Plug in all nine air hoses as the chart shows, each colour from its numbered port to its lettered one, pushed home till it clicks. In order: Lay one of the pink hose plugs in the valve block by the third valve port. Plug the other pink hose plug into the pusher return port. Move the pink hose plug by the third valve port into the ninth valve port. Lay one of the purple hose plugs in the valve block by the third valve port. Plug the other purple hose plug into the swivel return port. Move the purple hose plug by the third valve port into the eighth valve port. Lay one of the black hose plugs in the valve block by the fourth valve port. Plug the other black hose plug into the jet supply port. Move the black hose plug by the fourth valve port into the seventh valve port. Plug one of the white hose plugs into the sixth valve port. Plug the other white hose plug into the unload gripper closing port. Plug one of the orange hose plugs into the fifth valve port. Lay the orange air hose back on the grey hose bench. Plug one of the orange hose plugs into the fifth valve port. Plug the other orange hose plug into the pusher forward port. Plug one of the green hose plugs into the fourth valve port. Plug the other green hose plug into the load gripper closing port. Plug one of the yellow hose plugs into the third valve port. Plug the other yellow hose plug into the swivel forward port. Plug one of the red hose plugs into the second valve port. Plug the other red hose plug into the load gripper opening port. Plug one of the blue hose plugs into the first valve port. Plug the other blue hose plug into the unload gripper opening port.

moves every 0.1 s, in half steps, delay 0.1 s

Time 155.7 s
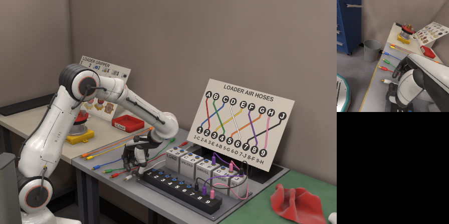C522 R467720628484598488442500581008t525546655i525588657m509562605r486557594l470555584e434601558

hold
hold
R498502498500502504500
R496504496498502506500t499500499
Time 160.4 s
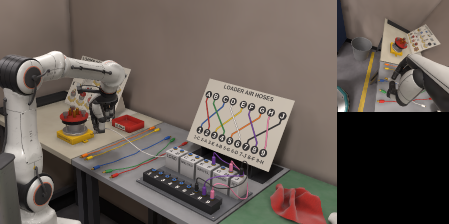C522 R430675638506599486465515593000t525553654i526579656m509564589r486561580l469559572e396588526

R428430523500512482500
R430426521502514480500
R432418517502514478500
R458420503500514476500
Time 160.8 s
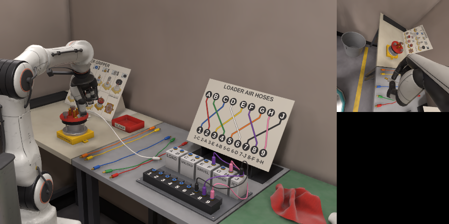C522 R415659642520597485478519596000t525553654i526579656m509564589r486561580l469559572e396588520

R506430482500516474500
R554456461500518474500
R589490449500520472500
R605520447498520470500
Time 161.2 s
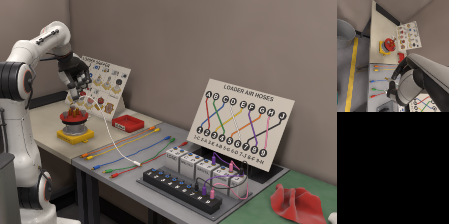C522 R420646638536591482495521598000t525553654i526579656m509564589r486561580l469559572e396589514

R611536447498520468500
R609540449498518468500
R607544451498518468500
R609546449498520468500
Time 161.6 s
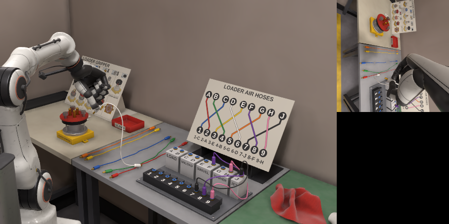C522 R444652626553581475514521597000t525553654i526579656m509564589r486561580l469559572e394590508

R609548451498518468500
R609548451498518468500
R609550449498518468500
R605550451498516470500
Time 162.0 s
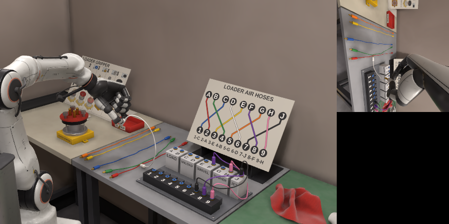C522 R468661615564568466532516593000t525553654i526579656m509564589r486561580l469559572e392590509

R605554451498516472500
R603554451498514474500
R603554451498512476500
R599554453498512476500
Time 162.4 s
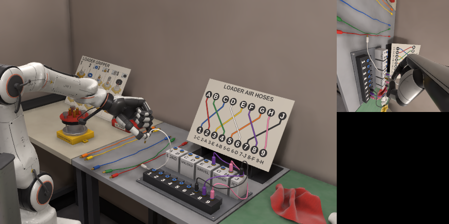C522 R491671605571555457546510588000t525553654i526579656m509564589r486561580l469559572e392589518

R597558455498512478500
R593566457498510480500
R583570461500508482500
R572574467500506486500
